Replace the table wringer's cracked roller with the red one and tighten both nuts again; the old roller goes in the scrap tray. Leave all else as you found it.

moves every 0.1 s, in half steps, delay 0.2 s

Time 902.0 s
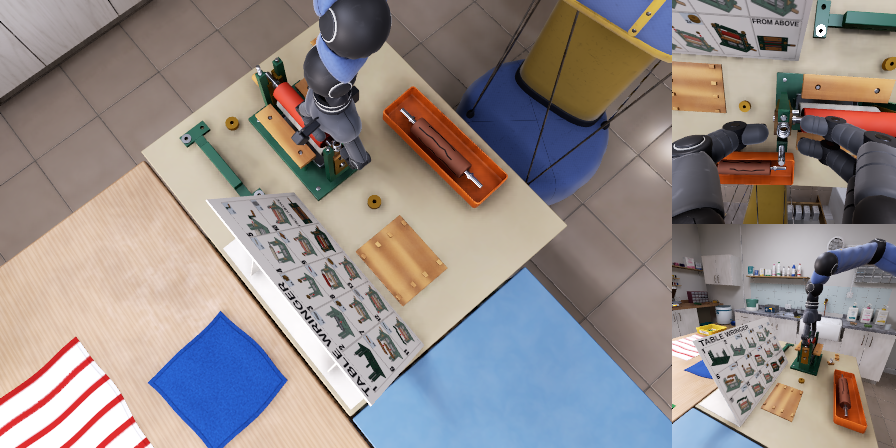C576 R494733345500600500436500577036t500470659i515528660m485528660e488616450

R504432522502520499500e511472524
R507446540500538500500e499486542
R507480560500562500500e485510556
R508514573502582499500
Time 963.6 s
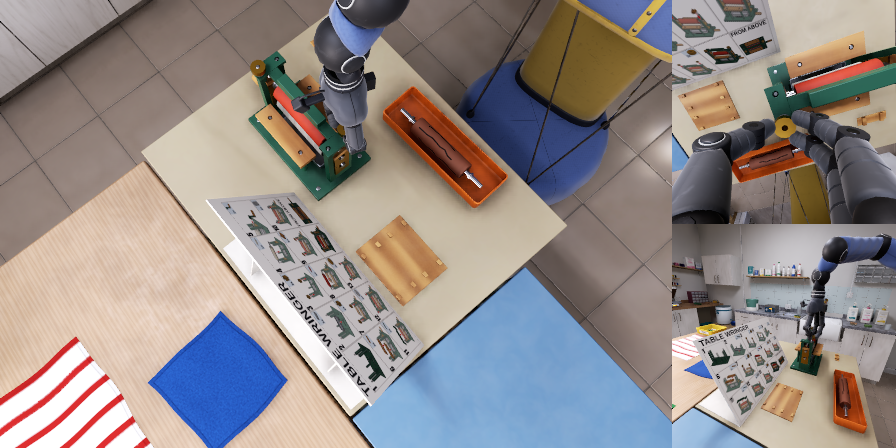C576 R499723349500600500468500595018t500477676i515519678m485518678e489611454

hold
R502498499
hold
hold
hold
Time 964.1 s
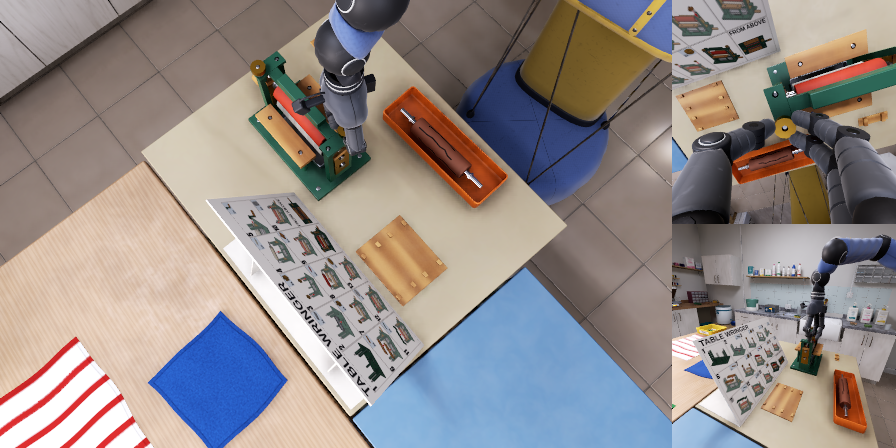C576 R499724349500600500468500595018t500477676i515519678m485518678e489612454

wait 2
R502498499500540500500
R502498499500580500500
R502498499500598500500e486524502
R502498499501600502500
R502498499501602502500
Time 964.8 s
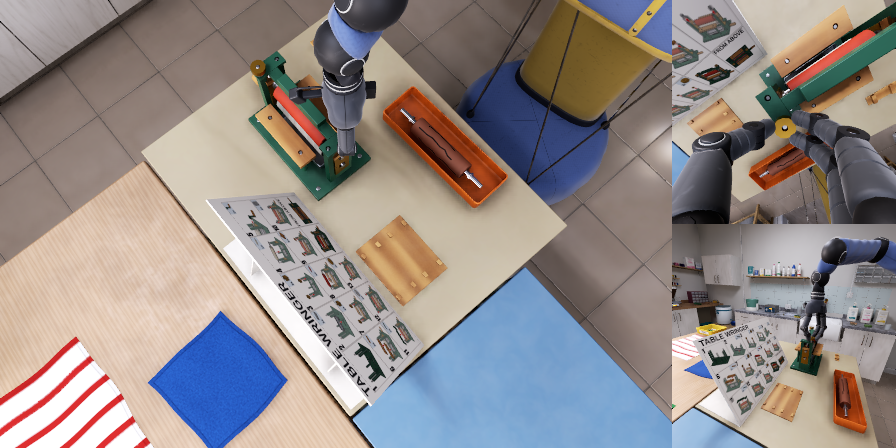C576 R499725348501600500504500600018t500477676i515519678m485518678e488614454

R502498499501602502500e488524501
R500498500498582501500
R502498499498542501500
R502498499500512500500
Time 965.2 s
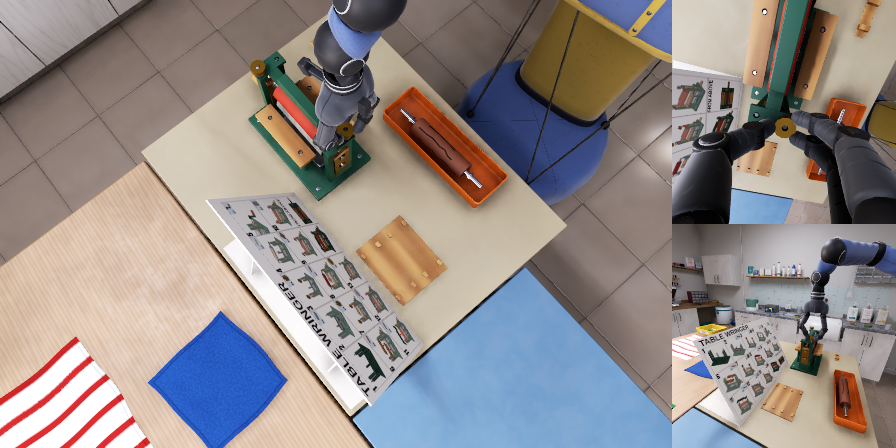C576 R498725348500600500569500572018t500478676i515519678m485518678e486618454

hold
hold
Rt500507498i500494498m500494498
Rt500501500i500499500m500499500
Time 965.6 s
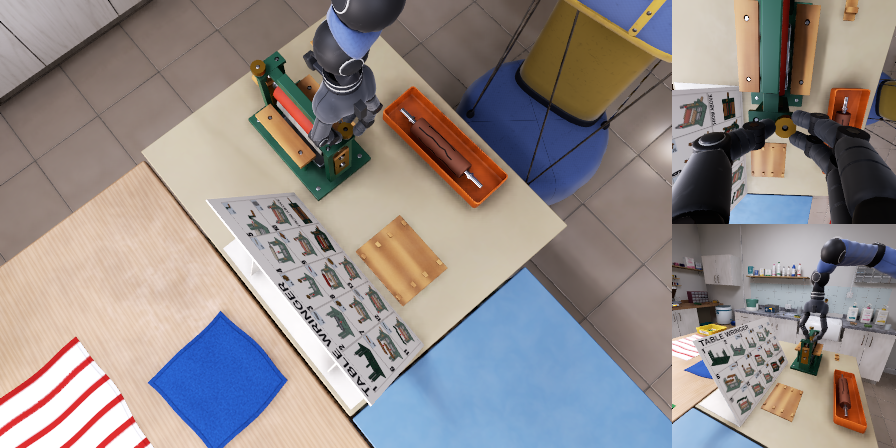C576 R498725348501600500577500564018t500478676i515519678m485518678e485619455

Rt500499500i500501500m500501500
Rt500497500i500502500m500502500
Rt500496500i500503500m500503500
Rt500495500i500506500m500508500
Rt500497500i500507500
Ri500504500
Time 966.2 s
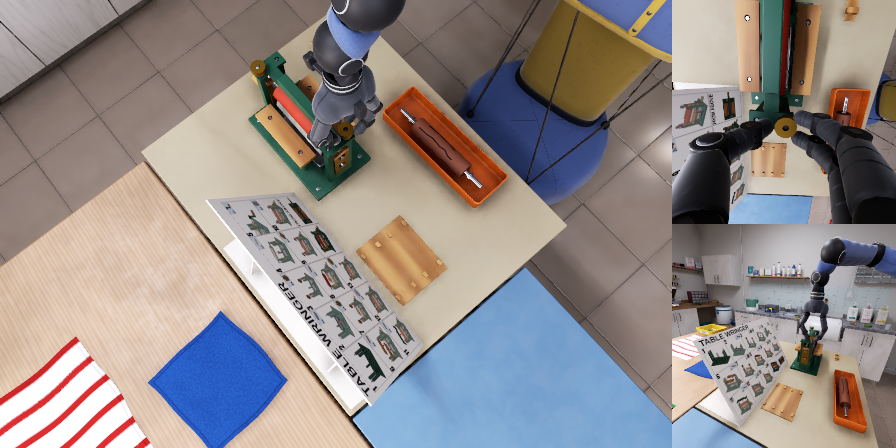C576 R498725348500600500577500564026t500474676i515523678m485522678e485619455

Rm500501500
hold
R516496500e507488496
R545496496e520466488
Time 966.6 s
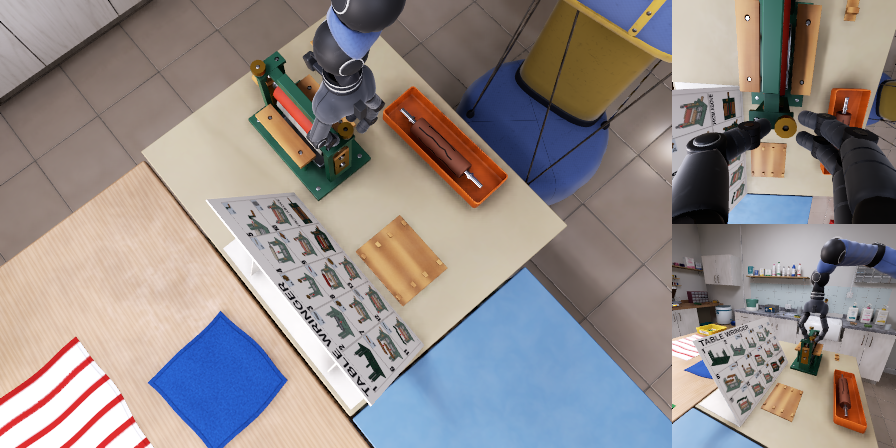C576 R498725348500600500577500564034t500472676i515528678m485528678e485619455

R546492502e517470493
R511494516e501492512
R478496533e489508534
R468498548t500506499e486512546
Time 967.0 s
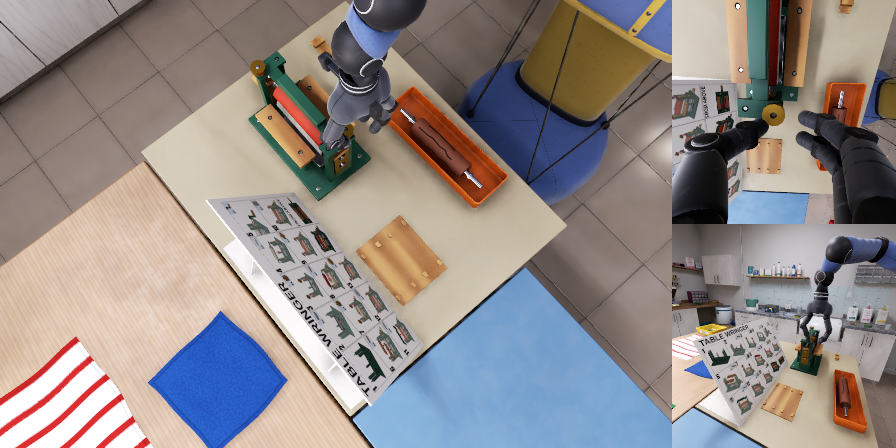C576 R504724348500600500577500564038t500467677i515528678m485528678e488614453

R465498539t500509499
R452498499t500511498
R458496460
R493500446t500500499
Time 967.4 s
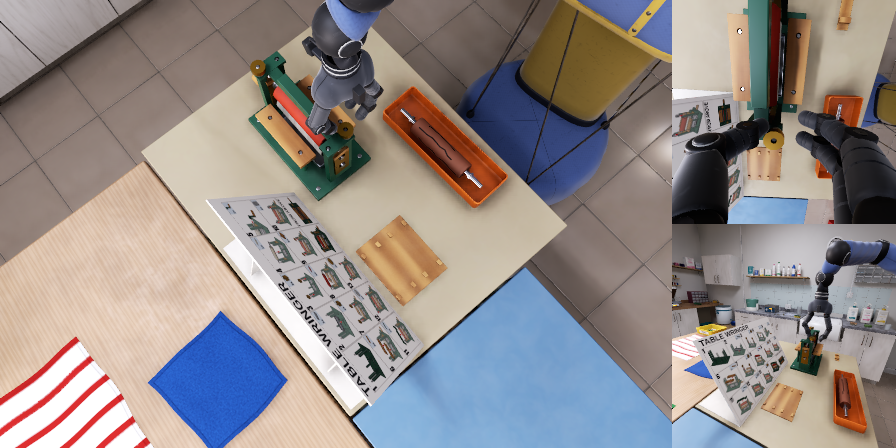C576 R496724355501600499577500564034t500471677i515528678m485527678e486615461

R527500447t500498501e513496449
R538500450t500497501m500487498
R546496471m500486497
R559498510i500487498m500494499
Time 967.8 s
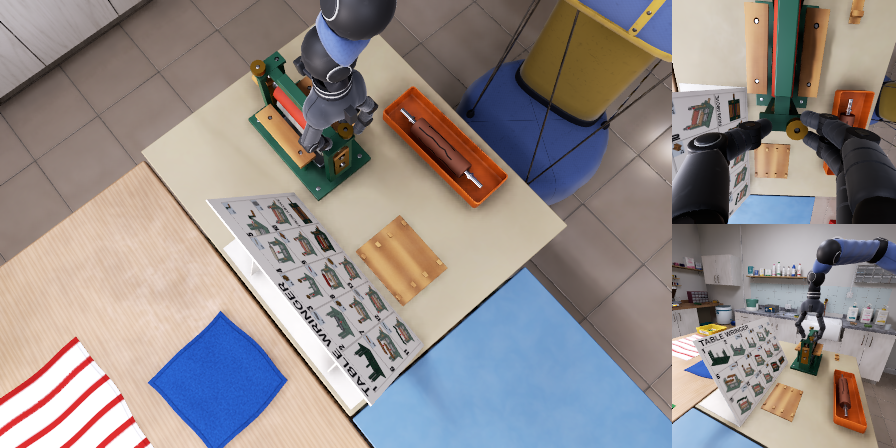C576 R496724345501600501577499564040t500472677i515536680m485534680e488615452

R545498543i500487497m500500499
R506496550i500495499m500502501
R476494542i500500499e489506543
R471498545i500502500m500501500e490504544
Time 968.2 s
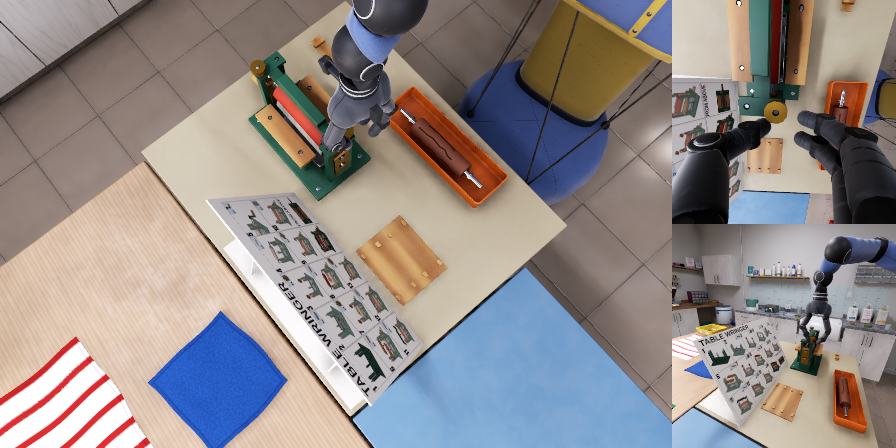C576 R504725348500600500577500564034t500469677i515526678m485526678e488614452

R468498534t500509498m500501500
R453498497t500510498i500501501
R456498462t500506498
R492500448t500501500
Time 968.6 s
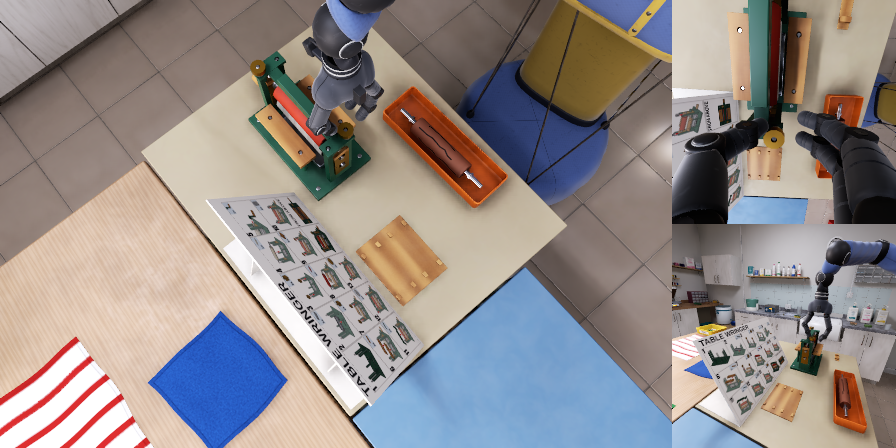C576 R497724354500600499577500564034t500470677i515527678m485527678e486615461

R527498449t500498500m500494499
R540500449m500487498e514496448
R546498471m500486497
R557498511i500488498m500494499
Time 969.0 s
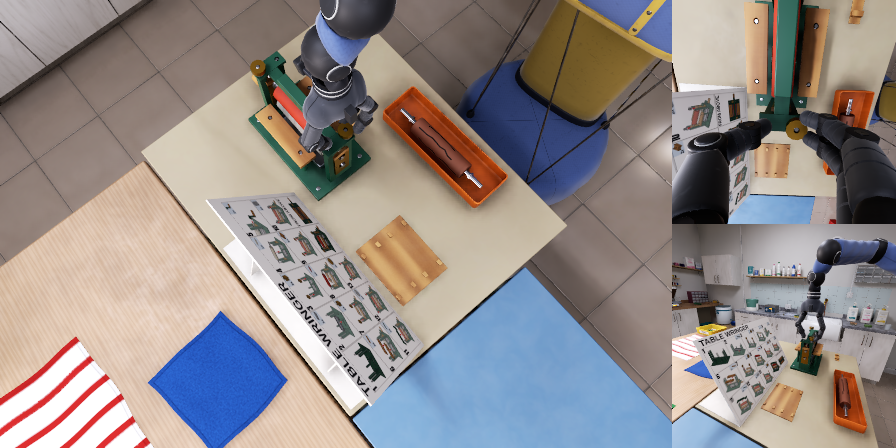C576 R496724346501600501577499564040t500472676i515535680m485534679e487615452

R545498543i500488497m500500501
R507496548i500495499m500503501
R478494541i500500499
R471498545t500505499i500502500e489506543
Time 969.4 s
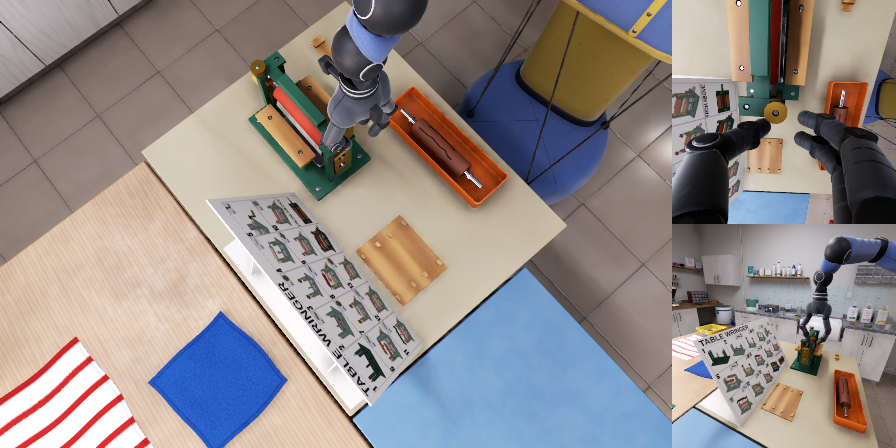C576 R504725348500600500577500564034t500469677i515526678m485526678e488614452

R468498534t500509499
R453498497t500511499
R456498462t500507499
R492500448t500500499
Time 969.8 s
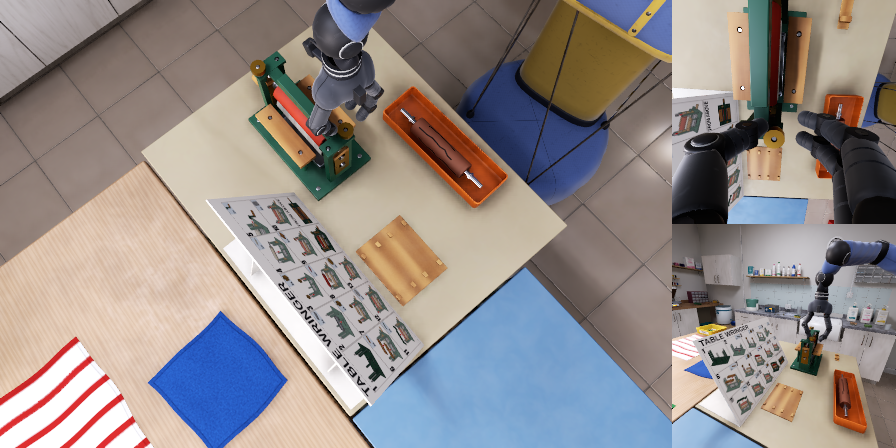C576 R497724354500600499577500564035t500470677i515527678m485528678e486615461

R527498449t500498500m500494499
R540498449m500487497e514494448
R548496470i500497500m500486497
R559496510t500499500i500488498m500494498
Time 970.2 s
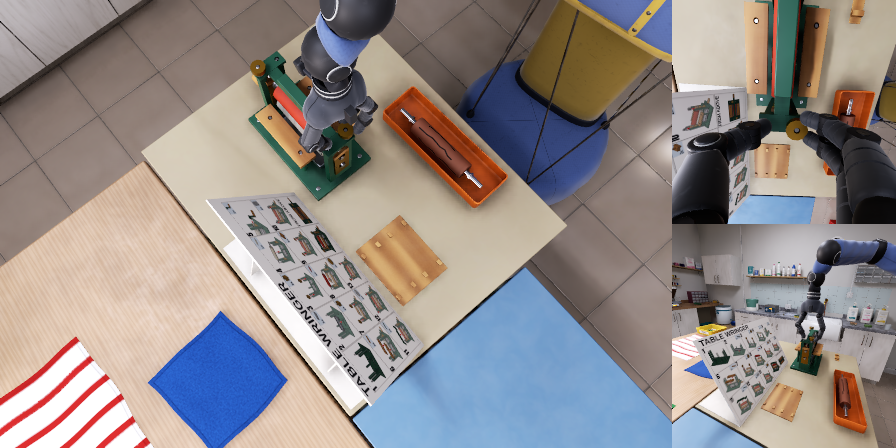C576 R496725346501600501577499564040t500472676i515535679m485534679e487616452

R545498543i500488498m500500501
R505496548i500496499
R476496542i500500501m500502501
R471498545t500505499i500501501m500501500e489506543
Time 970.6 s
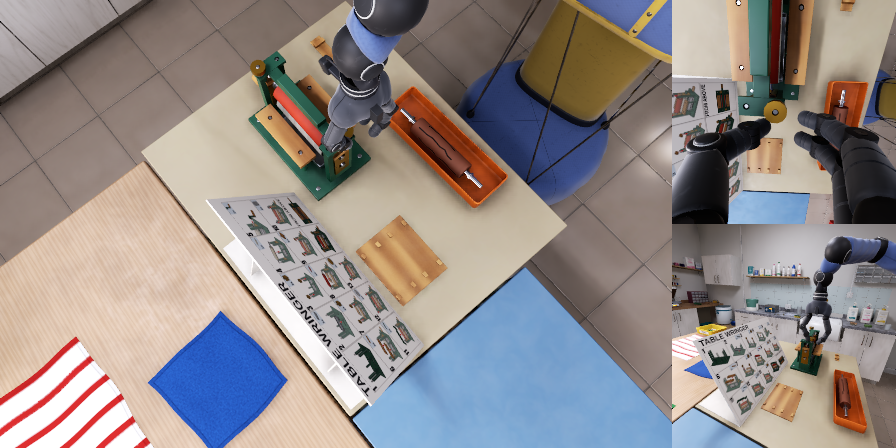C576 R504725348500600500577500564034t500469677i515526678m485526678e488614452

R468498534t500509498e492504531
R453496497t500511498e498506494
R456498462e504506462
R492500448t500501500
